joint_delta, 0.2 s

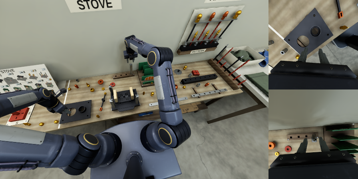R joints -13 61 -4 48 -22 62 18, 698 -111 192, 26 0 -97, 0 -100 0, 41. L joints 41 16 10 114 -29 43 -56, 342 410 141, 0 -1 -100, -71 -71 1, 38. Torso joints 476. Base. Camera 41 -13 756, 52 -11 -85, -20 -98 0

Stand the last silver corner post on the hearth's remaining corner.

R508503502507502486497500 B500500500
